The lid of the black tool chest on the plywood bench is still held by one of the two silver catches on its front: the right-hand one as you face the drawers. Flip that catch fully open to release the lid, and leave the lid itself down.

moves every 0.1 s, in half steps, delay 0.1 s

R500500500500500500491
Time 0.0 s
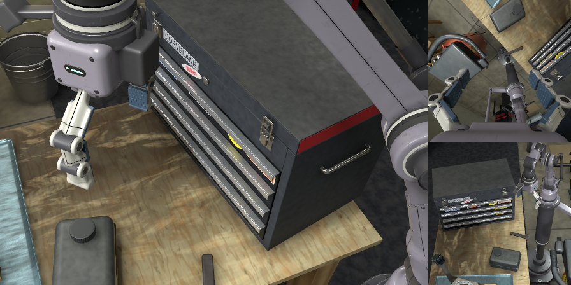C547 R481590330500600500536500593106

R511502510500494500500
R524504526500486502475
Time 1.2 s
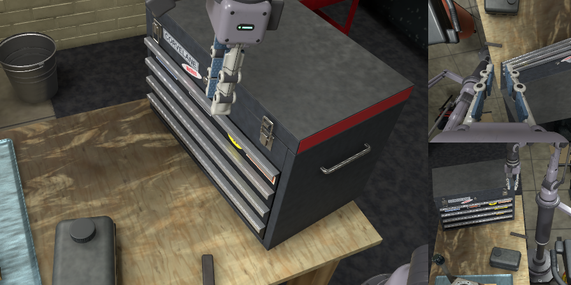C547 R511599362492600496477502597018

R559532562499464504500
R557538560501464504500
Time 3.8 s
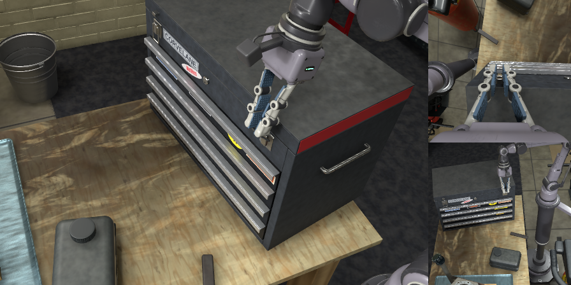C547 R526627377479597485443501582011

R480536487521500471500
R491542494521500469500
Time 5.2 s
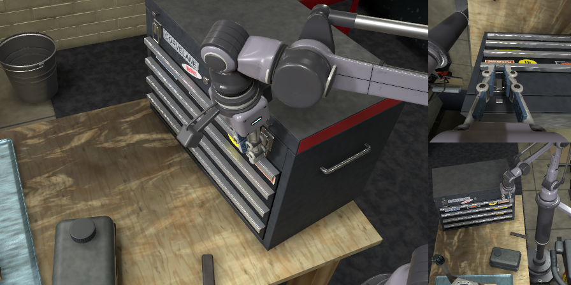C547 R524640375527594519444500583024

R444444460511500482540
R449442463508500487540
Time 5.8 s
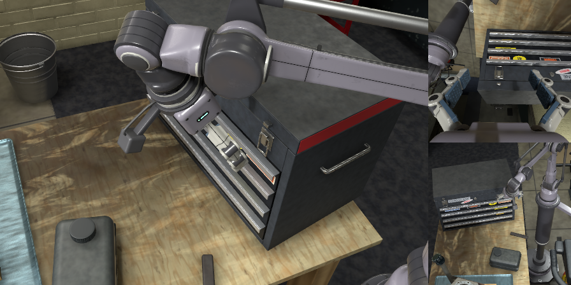C547 R510625366539588526443500582106

hold
hold
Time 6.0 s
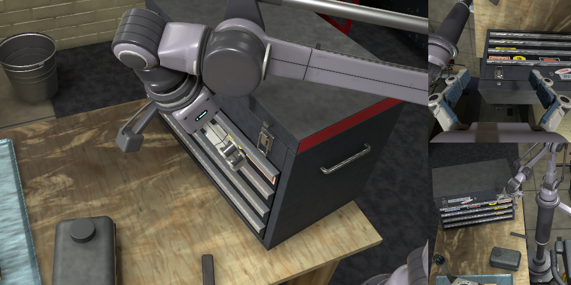C547 R510625366539588526443500582106

R500500500
hold
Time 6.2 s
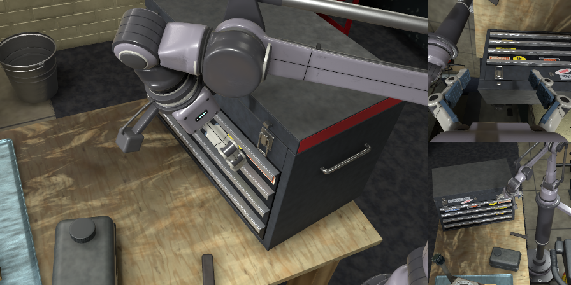C547 R510625366539588526443500582106

hold
hold
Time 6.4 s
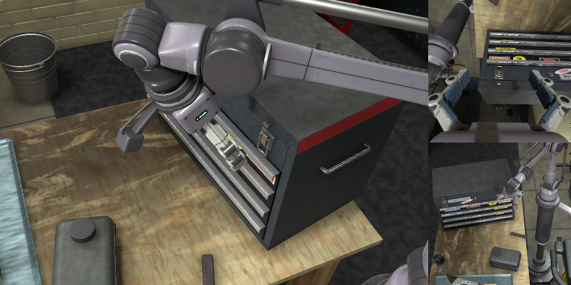C547 R510625366539588526443500582106

hold
hold
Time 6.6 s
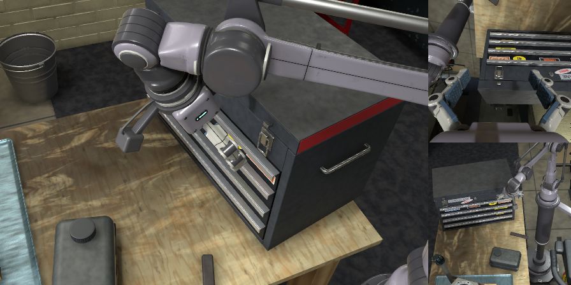C547 R510625366539588526443500582106

done
